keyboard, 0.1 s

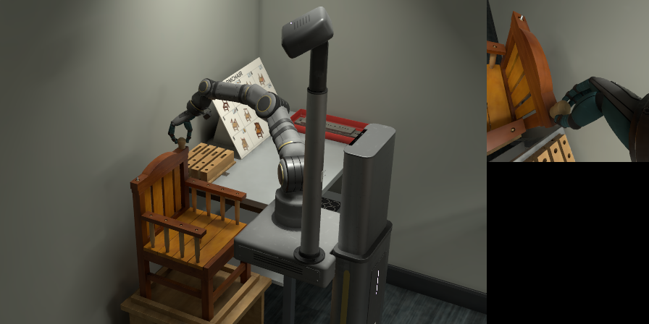R -218 1257 2501, 0 100 0, -100 0 -4, 25, tips 12 19 105, 18 57 105, 3 56 105. Base. Camera 1782, 0 47 88, 100 0 0

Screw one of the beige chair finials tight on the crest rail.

> s1 e11 x16
